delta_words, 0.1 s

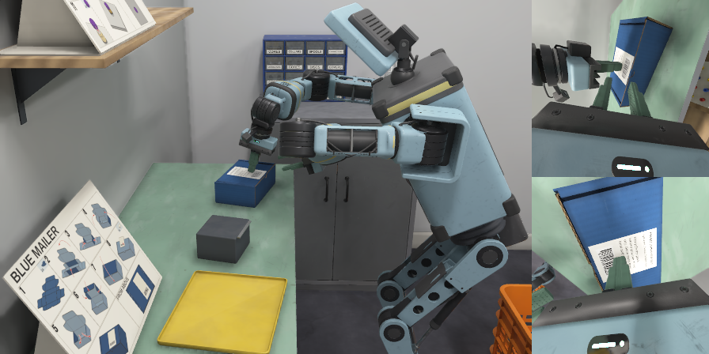R -49 661 1724, -23 97 8, -92 -24 30, 0. L 56 627 1690, -88 37 31, 35 93 -12, 30. Base. Camera 751, 0 37 93, 100 0 0

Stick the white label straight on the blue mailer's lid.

R right 15 down 8 near 4 tipaway 0 L right 0 tipaway 0 B500500500
